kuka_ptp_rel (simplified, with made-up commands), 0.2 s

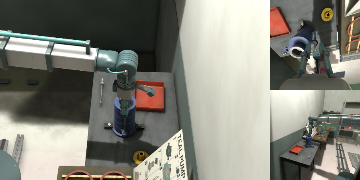R joints 5 88 126 126 0 -88 -171, 758 -66 165, 0 0 -100, -24 -97 0, 26. Torso joints 707. Base. Camera 745 -977 1252, 3 68 -73, 100 0 4

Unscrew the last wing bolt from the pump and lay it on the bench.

PTP_REL {A1 0.00, A2 0.07, A3 -0.1, A4 0.0, A5 0.00, A6 -0.04, A7 0.47}
